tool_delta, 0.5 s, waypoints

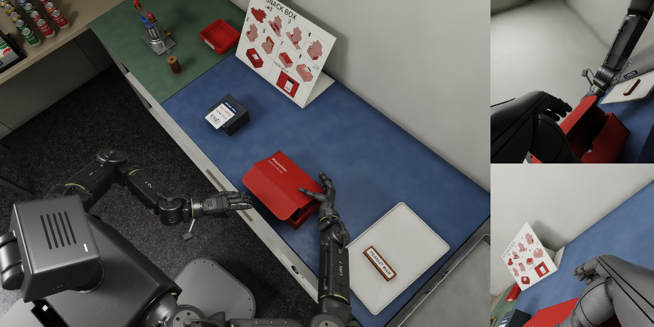R 94 1005 406, -67 11 73, 73 26 63, 81, tips 13 -9 104, 18 89 104, 4 89 106, -10 90 102, -22 86 86. L -142 966 306, 58 81 9, -79 59 -15, 81, tips 13 11 103, 18 -89 104, 3 -90 105, -11 -90 102, -24 -87 86. Base. Camera 1979, -11 90 43, 99 12 0

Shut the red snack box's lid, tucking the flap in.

R491503499501503503500t499497499i500500500m500500500r500500500l490495502 L541441548499500501500t500499500i500500500m500500500r500501500l500499499 B500500500
